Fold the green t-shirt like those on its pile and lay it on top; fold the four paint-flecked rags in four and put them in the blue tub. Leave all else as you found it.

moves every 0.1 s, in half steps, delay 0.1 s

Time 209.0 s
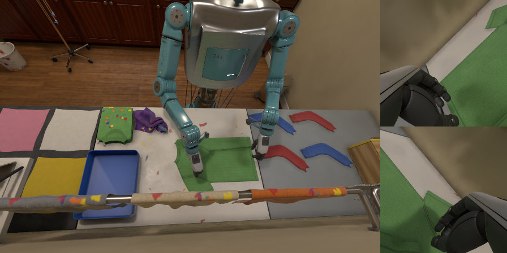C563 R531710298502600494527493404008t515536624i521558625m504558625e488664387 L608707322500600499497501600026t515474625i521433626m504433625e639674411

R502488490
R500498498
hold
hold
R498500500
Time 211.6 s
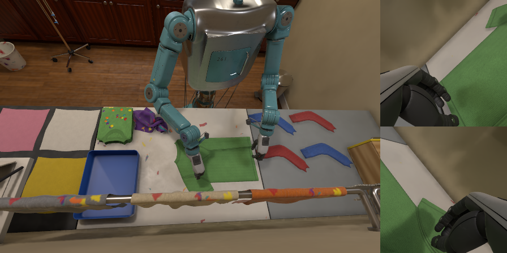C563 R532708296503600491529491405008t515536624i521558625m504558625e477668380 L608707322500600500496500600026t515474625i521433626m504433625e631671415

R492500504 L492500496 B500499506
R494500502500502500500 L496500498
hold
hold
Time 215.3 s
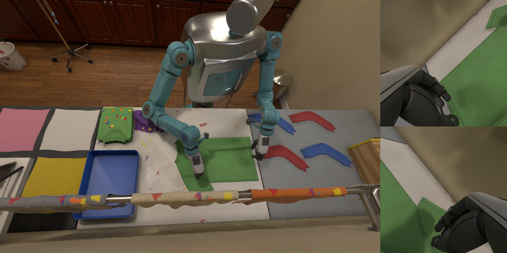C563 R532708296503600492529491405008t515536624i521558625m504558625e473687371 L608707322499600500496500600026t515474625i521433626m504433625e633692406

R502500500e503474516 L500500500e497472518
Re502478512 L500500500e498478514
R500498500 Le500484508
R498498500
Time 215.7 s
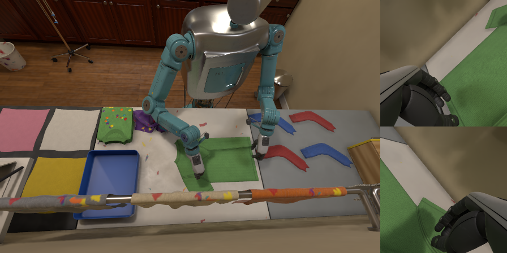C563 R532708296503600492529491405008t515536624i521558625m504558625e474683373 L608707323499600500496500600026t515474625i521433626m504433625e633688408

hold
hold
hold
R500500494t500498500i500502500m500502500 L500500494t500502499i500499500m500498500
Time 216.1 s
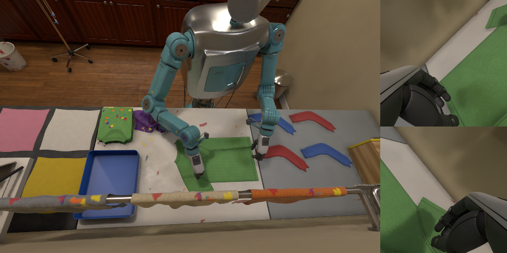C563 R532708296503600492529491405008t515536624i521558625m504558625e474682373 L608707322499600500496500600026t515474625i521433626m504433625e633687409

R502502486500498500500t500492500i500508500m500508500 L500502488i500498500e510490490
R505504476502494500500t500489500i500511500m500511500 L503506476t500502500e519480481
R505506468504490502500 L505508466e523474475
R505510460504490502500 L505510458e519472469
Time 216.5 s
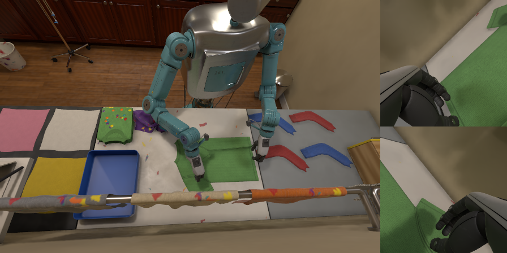C563 R532709293503600493532492405024t515528624i521567625m504567625e475681370 L609708319499600500496500600030t515476624i521431626m504431625e636684405

R508510452504488502500i500501500 L504512452e515468464
R508510448504488502500 L504512448e509466462
R508510446504488502500 L506512446e497468464
R506512448504488500500 L506514448e485472465
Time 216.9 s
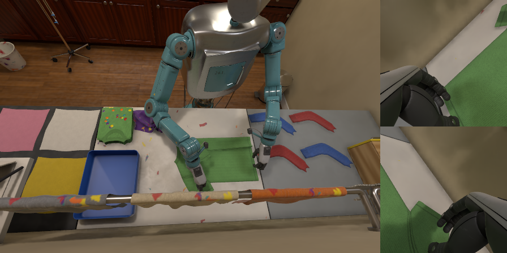C563 R533711283501600496540496408030t515524624i521569625m504570626e481677363 L610710309499600500496500600030t515476625i521431626m504431625e637677397

R506510450504488500500 L506512450
R505510456502488502500 L506510454498500498500
R507508462502490502500 L503508460
R505506472502494502500 L501508472
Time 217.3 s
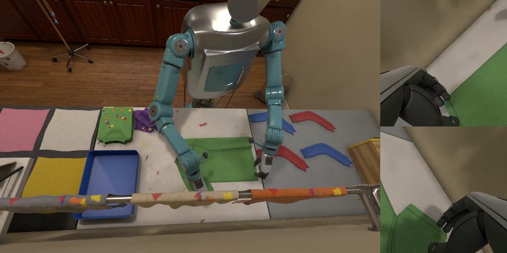C563 R535713274501600499547499412030t515524624i521569625m504570626e486673357 L611713300500600500496500600030t515476625i521431626m504431625e634673392

R503504482500496500500 L503504482
R500502492500498500500 L502502492
hold
hold
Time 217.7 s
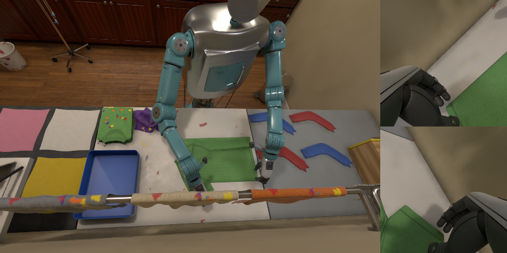C563 R535714270500600500550500413030t515524624i521569625m504570626e489670354 L611714295500600500496500600030t515476625i521431626m504431625e632670389

hold
R500504500 L500504500
R500508498 L500508498
R502516496 L500514496
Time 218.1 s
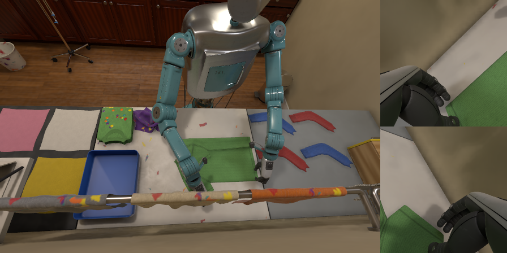C563 R535715270500600500550500413030t515524624i521569625m504570626e490670354 L611715295500600500496500600030t515476625i521431626m504431625e632670389

R502518494 L500518494
R502520494 L500520494
R502520494 L500520494
R502516496 L500516496
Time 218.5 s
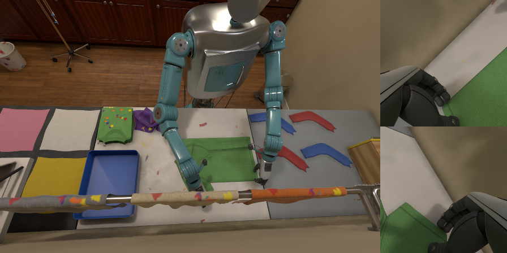C563 R536719269500600500550500413030t515524624i521569625m504570626e492670354 L611719294500600500496500600030t515476625i521431626m504431625e630669388

R500510496 L500510496
R500504498 L500506498
hold
R500504500
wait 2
R498504502t500505500i500495500m500495500 L500502502t500493500i500506500m500505500
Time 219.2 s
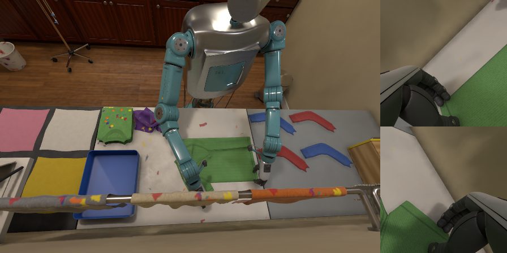C563 R536720268500600500550500413030t515524624i521569625m504569625e492670353 L611720294500600500496500600030t515476625i521431626m504431625e629669388

R498506504 L500504504
R496506504i500495500m500495500 L500504506i500506500
R496506506t500504500i500495500m500495500 L500504506t500494500i500506500m500505500
R496506506t500504500i500495500m500496500 L500504506t500494500i500506500
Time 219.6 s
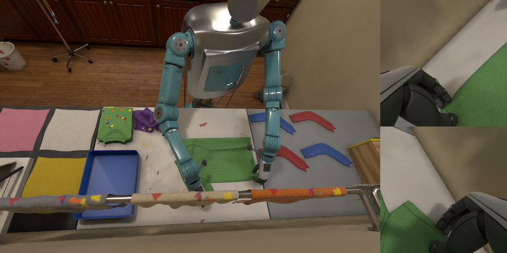C563 R535720269500600499550499413020t515529624i521563625m504563625e491671354 L611720295500600500496500600018t515470625i521438626m504436625e630670389

R496506506t500504500i500495500m500495500 L500504506i500506499m500505500
R496506506t500504500i500495500m500496500 L502504506t500494499i500506499m500505500
Rt500504500i500495500m500496500 L502504504t501493499i500506500m500505500
R496504504t500504500i500494500m500496500 L500504504m500505500
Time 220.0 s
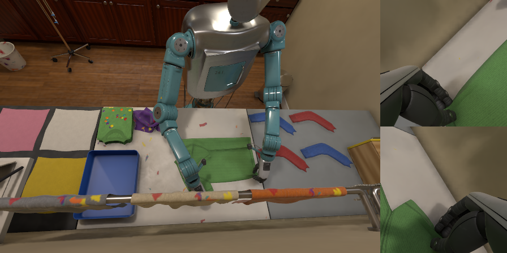C563 R535720270500600500550500413010t515533624i521558626m504558625e490671355 L611720296500600500496500600007t515465625i521444625m504442625e630671390

R496504506t500504500i500494500m500496500 L500504506t500495500i500505500m500505500
R496506506t500504500i500494499m500496500 L500504506t500495500i500506499m500505500
R498506506t500504500i500493499m500496500 L500504506t500494500i500507499m500505500
R498506504t500505500m500496500 Lm500506499
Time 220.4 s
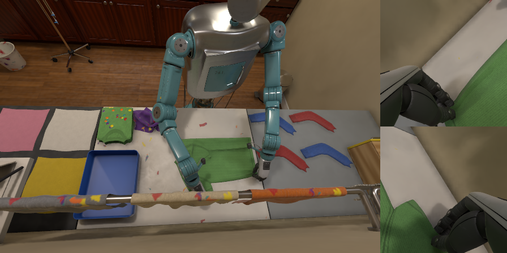C563 R534720271500600499550499413001t515537625i522552626m504553625e489672355 L611720297500600499496501600000t515462626i522447626m504446626e631672391

Rt500505500m500495500 Lt500497499i499503499m500507499
R498506502t500506499i499498499m500495500 L502506502t501488496i498508497m501505498
Rt500504499i499496499m500499500 Lt502474490i497517493m501508495
Rt501517494i498488495m500496497 Lt505462482i497524488m501511493
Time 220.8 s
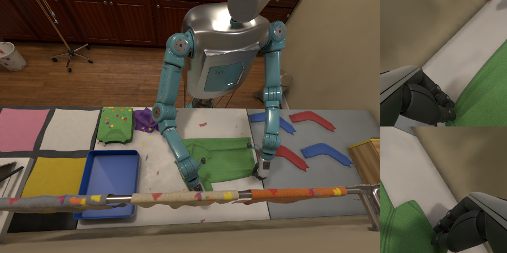C563 R534720271500600499550499413000t515538625i521553626m504550626e489672356 L611720297500600499496501600000t515463626i522450626m504449626e631672391

Rt503529488i497479491m501492495 Lt505459479i496525487m501513492
Rt504537481i497473487m501488493
Rm501489494 Lt506460480
Rt504537481 Lm502512493
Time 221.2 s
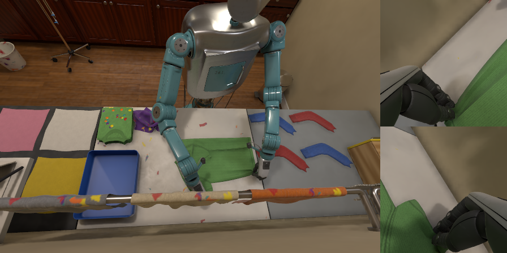C563 R534720271500600500550499413000t515539625i521551626m503548624e489672356 L611720297500600499496501600000t514462625i522449626m503450625e631672391

Ri496474487
hold
hold
Rt505537481m503490495
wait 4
Rt505538481
hold
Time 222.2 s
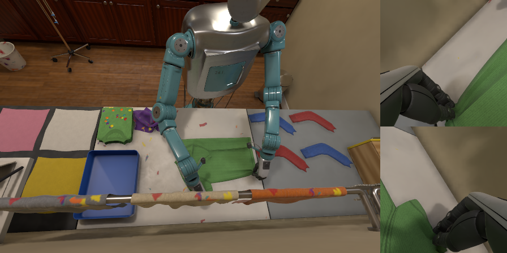C563 R534720271500600500550499413000t514540625i522550626m502548625e489672356 L611720297500600499496501600000t514462626i522449626m505449626e631672391

R498504500 L502504500
R498490504500502500500 L500498502498500500500
R498472508498506500500 L500490504494500500500
R500462512496508498500m503489494 L500486506490500500500
R499460516496510498500 L500484506490500500500
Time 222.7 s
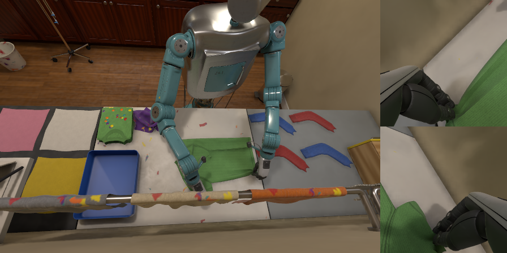C563 R534715272501600498547498412000t514540625i522550626m502548625e487673357 L611718298500600496496504600000t514462626i522449626m505449626e633674393

R499464518496510498500 L500488508490500500500
R497466520496510498500 L500488508490500500500
R499468524496508498500 L500490508490500500500
R499468526498508498500 L500488508492500500500
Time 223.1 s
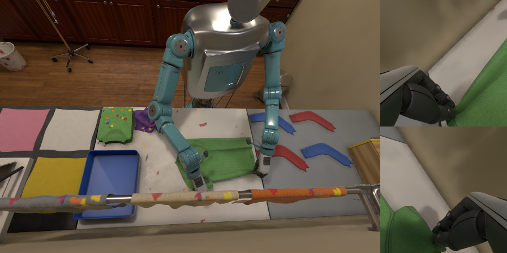C563 R534708277502600495541495409000t514540625i522550626m504548625e483675360 L611715299501599488496512599000t514462626i522449626m505449626e635677397

R497470528498508498500m501488493 L500490510492500500500
R497472530496508498500 L500490510490500500500
R499474532496508500500 L500490512490500500500
R499476534496510500500 L500492512492500500500
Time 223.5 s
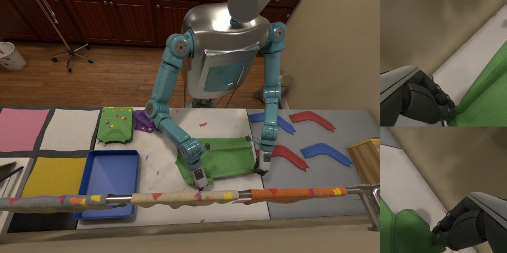C563 R533702283503600492535492407000t515540625i522550626m505549626e479676363 L610713301501598482496518598000t514462626i522449626m505449626e637680400

R499480536498510500500 L500494512492500500500
R497482536498508498500 L500494512490500500500
R499484538496508498500 L500494514490500500500
R499486540496508500500 L500496514490500500500
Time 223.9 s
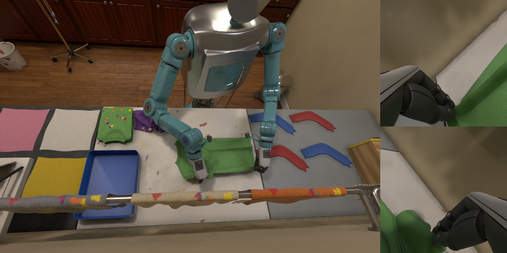C563 R533697290503599489529489405000t515540625i522550626m505549626e476679367 L610712303501597475496525597000t514462626i522449626m505449626e638683405

R499490540496508500500 L500496512490500500500
R497494540498508498500 L500498512492500500500
R497496540498510498500 L500498514492500500500
R499498540496510500500 L500500514490500500500
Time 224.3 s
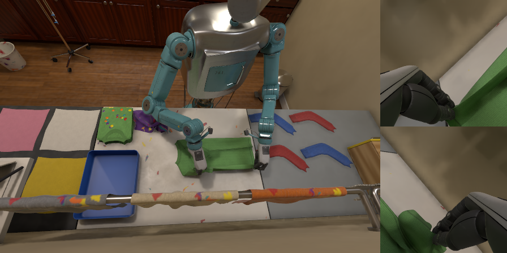C563 R532696299503599487522486403000t515540625i522550626m505548625e474681372 L610711306501595469496531595000t514462626i522449626m505449626e639685409

R501502540496508500500 L500500514490500500500
R499506540496508500500 L500500514490500500500e509508520
R497508540496508500500 L500502512490500500500
R499512538498508500500 L500504512492500500500
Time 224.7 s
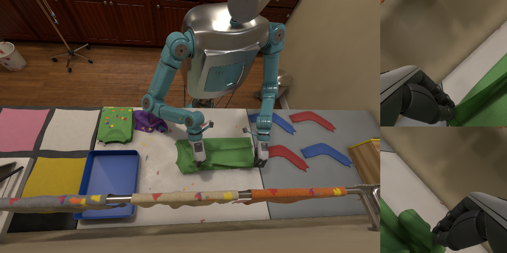C563 R532696307503599483516483403000t515540625i522550626m505549626e473684377 L610711308501593462496538593000t514462626i522449626m505449626e641688414

R499514536498508500500 L500504512492500500500
R499516534496510500500 L500504512490500500500
R499520534496510500500 L500506512490500500500
R499524534496508500500 L500508512490500500500
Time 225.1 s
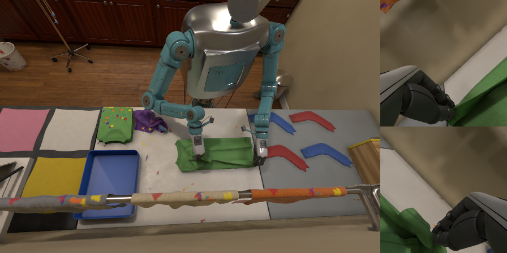C563 R532699313502598481510481402000t515540625i522550626m505548626e472686382 L610712310502590457496543590000t514462626i522449626m505449625e641689417

R499526530496508500500 L500508510490500500500
R499526528496508500500e495510528 L500508510492500500500
R499528524498510500500e495508526 L500510508492500500500
R499530522496510500500 L502510508490500500500
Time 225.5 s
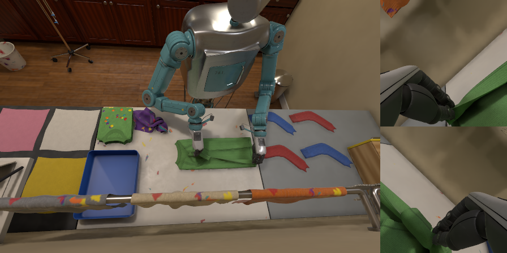C563 R531705320501598478503478403000t515540625i522550626m505549626e471689390 L610713312502587451497549587000t514462626i522449626m505449625e640692423

R499532520496508500500 L500512506490500500500
R499534518496508500500 L500512506490500500500
R500534514496508500500t505538480 L500512506490500500500
R500534512496508502500 L500510504490500500500
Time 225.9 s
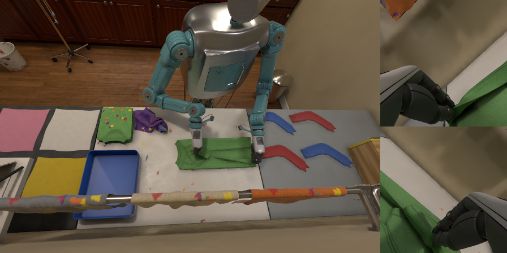C563 R531711323500597475498475403000t515540625i522550625m505549626e471691395 L610715313502584445497555584000t514462626i522449626m505449625e638694426

R500522508498506502500 L500508504
hold
hold
hold
hold
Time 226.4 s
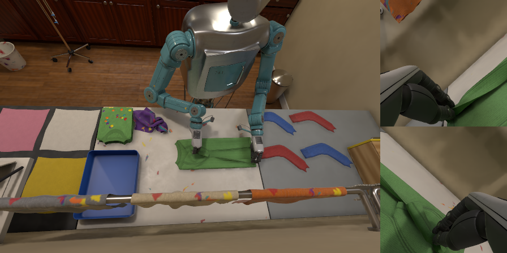C563 R531715325498597474495474404000t514540625i522549625m505549626e472692399 L610716314502582442497558582000t514462626i522449626m505449625e636695429

hold
hold
hold
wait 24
R500502502502502498500t505536482m500488493 L500500502504500500500t505461480m500512493
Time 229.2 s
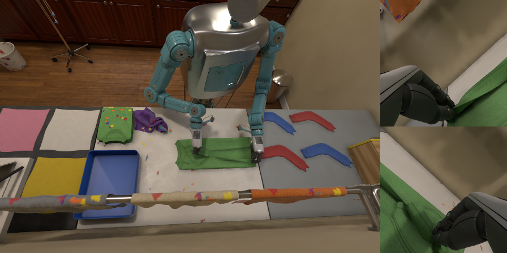C563 R531715325498597474495474404000t514541625i522548625m505549626e472692399 L610716314502582442497558582000t514462626i522449626m505449625e636695429

R500502504504502498500t504524488i498487493m500495495 L500500504506500500500t504473488i498515493m499505496
R500502506506504500500t501503497i499503499m499507499 L500498506508500500500t502495496i499497498m499493499
R500502508506504500500t501488500i501513501m499512499 L500500506508500500500t502509499i500487500m500487500
R500502508506504500500t503487500i503516500m500514500 L500500506508500500500t503512499i502484500m501486500
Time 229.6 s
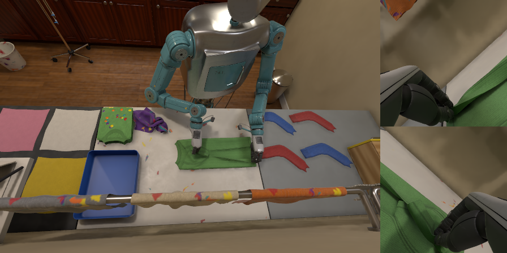C563 R531715326498597477493477403000t512541624i519552625m504554625e473692399 L610716315502584446497554584000t513461624i520447625m503446625e638694428

R498502506506504500500t503486501i502515500 L500500506508500500500t502514500i502486500m501489501
R498500506506504500500t501495500i500506500m500504501 L500498506510500500500t500506500i501495500m500496500
R500500508506502498500 L500498506510500500500t500501500
R500502514508502498500i499498500m500499500 L500498510512500500500i499502500m500501500
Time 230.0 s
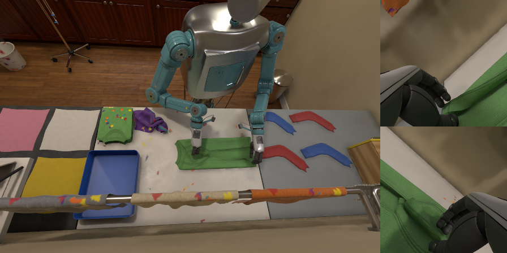C563 R531715327498598481490481402023t516528624i521566625m504565625e474693399 L610716316502588452496548588025t515473624i522433625m504434625e639693427

R499502518508502498500 L499500516514500500500
R499502520508500500500i500499500 L499500518514500500500
R499502522510500500500 L499500520516500501500
R499502522510500500500 L499500520516500501500
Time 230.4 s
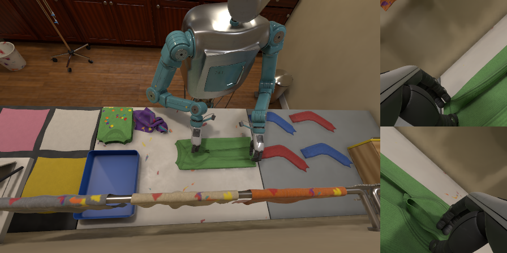C563 R531716332499599488490488401021t516529624i521564625m504564625e475693400 L610717321501592462496538592023t516472624i521434625m504434625e642692426

R499500522508500498500 L499500518516500501500
R499500522508500498500 L499500518516500501500
R497502522510500498500 L499500518516500501500
R499502522510500500500 L499502520516500501500
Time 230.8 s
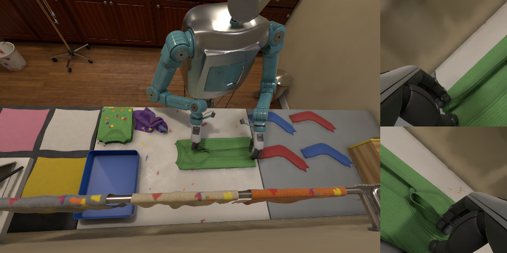C563 R530716337500600494489494401021t516529624i521564625m504564625e475694402 L610717325501596473496527596023t516472624i521434625m504434625e643691424

R499502522510500500500e496500500 L499500520516500501500
R499502522508500498500 L499500518516500501500
R499502520508500498500 L499500518516500501500e510492488
R499502522510500500500 L499500518516500501500
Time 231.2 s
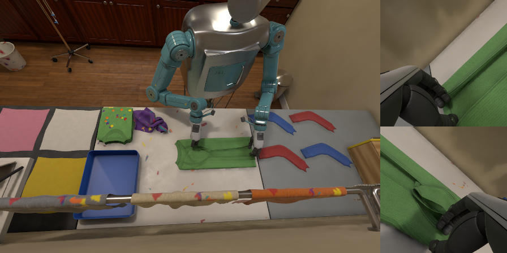C563 R530717342500600501490501401021t516529624i521564625m504564625e474694403 L609717329501599484496516599023t516472624i521434625m504434625e644690423

R499498520510498500500 L499498520516502501500
R496482510508492500500 L493482520514508500500
R494466502508484500500 L491464518510512500500
R494456496508480500500 L489456516508514500500
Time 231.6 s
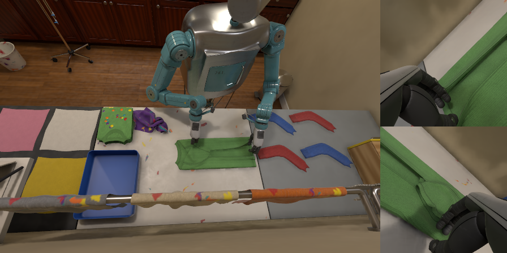C563 R530713344500600507495507400021t516529624i521564625m504564625e474693401 L608713334500600493501507600023t516472624i521434625m504434625e646689420

R494456494508478500500 L491456518508516498500
R492456494508480500500 L491454518508516498500
R492458496508482500500 L491456518508516500500
R496474498506488500500 L494472512506510500500
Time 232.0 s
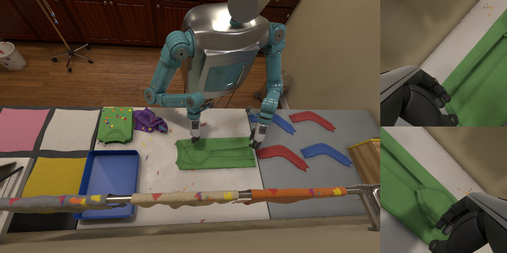C563 R528705344498599512508512401021t516529624i521564625m504564625e473692395 L607705337500600498511502599023t516472624i521434625m504434625e648686418

hold
L498500500
R500500500
hold
hold
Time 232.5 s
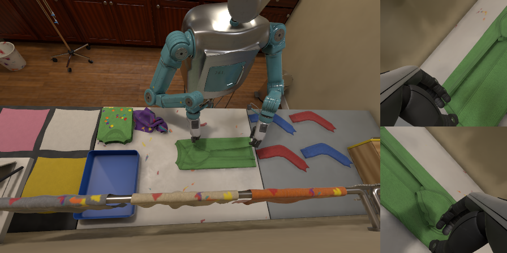C563 R528703343498599514512514402021t516529624i521564625m504564625e473691392 L606703338500600500514500599023t516472624i521434625m504434625e649685416

R502500498
R504500498 B499498500
R508500500 B499496500
R512500500 B499494500
R516500501 B498492500
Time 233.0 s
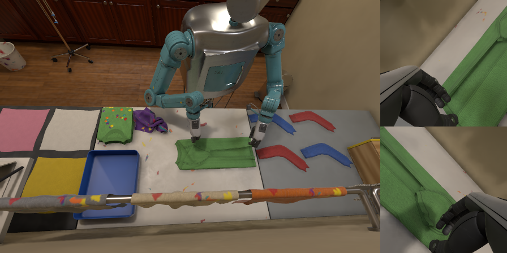C563 R528703343498599514512514402021t516529624i521564625m504564625e473691391 L605703338500600500514500599023t516472624i521434625m504434625e647685416

R520500501 B497491500
R522500501 B497490500
R526500501 B497488500
R528500499 B496487500
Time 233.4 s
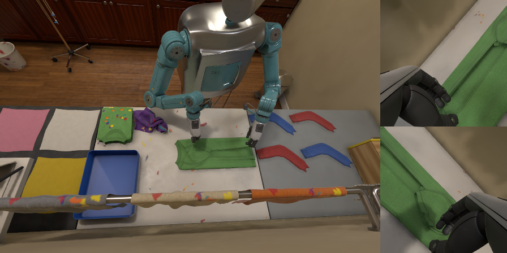C563 R528703343498599514512514402021t516529624i521564625m504564625e473692389 L600703338500600500514500599023t516472624i521434625m504434625e642685415

R530500501 B496486500
R532500501 B496485500
R534500501 B496485500
R532500501 B495485500
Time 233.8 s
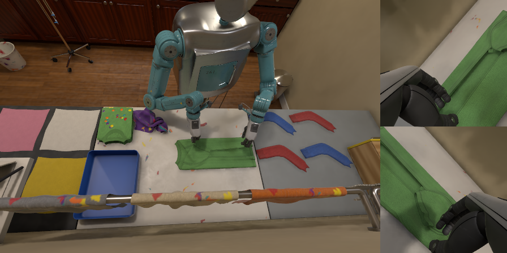C563 R528703343498599514512514402021t516529624i521564625m504564625e472693387 L593703338500600500514500599023t516472624i521434625m504434625e636685415

R532500501 B495485499
R532500501e517496481 B496485499
R532500499e499484462 B496486500
R528500499e492478452 B496487500
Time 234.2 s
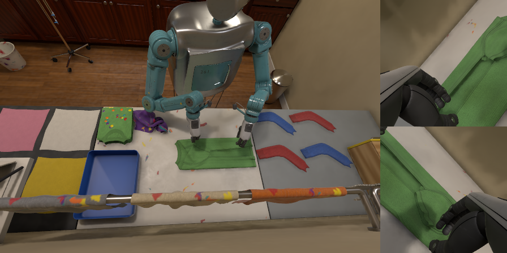C563 R528703343498599514512514402021t516529624i521564625m504564625e469692382 L586703338500600500514500599023t516472624i521434625m504434625e629685415

R526500501e493480458 B497488500
R522500501e499484468 B497490500
R520500499e503486476 B498491500
R516500501e503490482 B498493500
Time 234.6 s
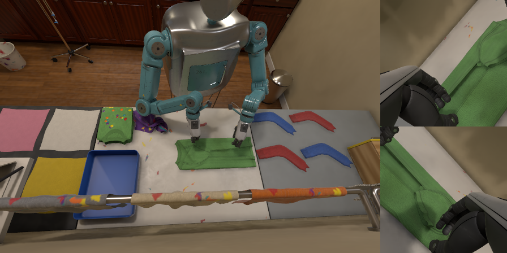C563 R528703343498599514512514402021t516529624i521564625m504564625e464688375 L581703338500600500514500599023t516472624i521434625m504434625e624685415

R512500500e502494486 B498494500
R508500500e502496490
B500498500
R502500500
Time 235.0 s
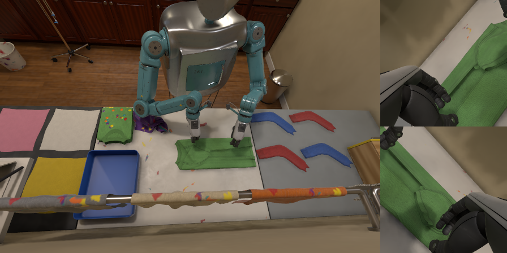C563 R528703343498599514512514402021t516529624i521564625m504564625e463687372 L580703338500600500514500599023t516472624i521434625m504434625e622685415

hold
hold
hold
R500500498500498500500t499496500i500505500m500505500 L496498500500502500500t500505500i500495500m500495500
R498502496500496500500t499495500i500506500m500506500 L492496500500504500500
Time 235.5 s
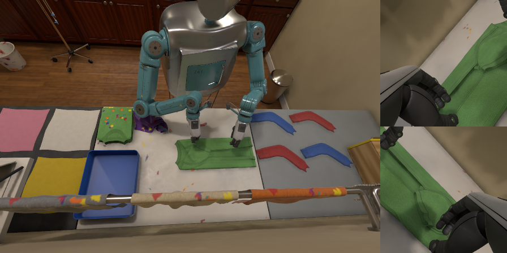C563 R528703343498599514512514402021t516529624i521564625m504564625e463687372 L579703338500600500514500599023t516472624i521434625m504434625e622685415

R496502492498492498500 L484496499500508500500
R494502488498488498500 L478498499500510500500
R494504486498482498500t500499500 L470498501500514500500
R493506482498480498500 L464498501500518500500
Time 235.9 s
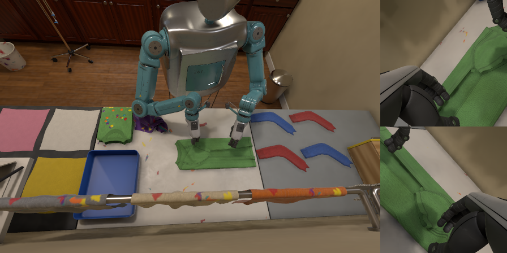C563 R527703342498599513517513402031t515524624i521570625m504570625e460687372 L577702337500600500519500598032t515477624i521430625m504430625e621685414

R493506478498476498500 L460500499500520500500
R491506476498474496500 L454502498502522500500
R489506472496472496500 L448504500502526500500
R489508472496470496500 L444504500500528498500
